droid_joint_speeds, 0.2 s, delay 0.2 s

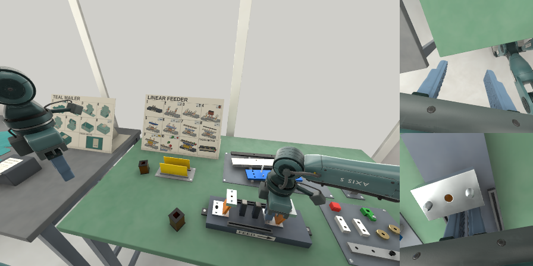R joints 88 38 -101 107 -95 79 164, 428 -136 56, 0 -1 -100, -100 9 0, 8. L joints 119 90 -99 118 100 -108 5, 327 413 235, 0 0 -100, -43 -90 0, 58. Torso joints 382. Base. Head 11 31. Camera 118 18 513, 84 17 -52, 20 -98 0

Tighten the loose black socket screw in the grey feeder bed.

[0.00, 0.00, 0.00, 0.00, 0.00, 0.00, 0.00, 0.80, 0.00, 0.00, 0.00, 0.00, 0.00, 0.00, 0.00, 0.48, 0.000, 0.000, 0.000, 0.00, 0.00, 0.00]
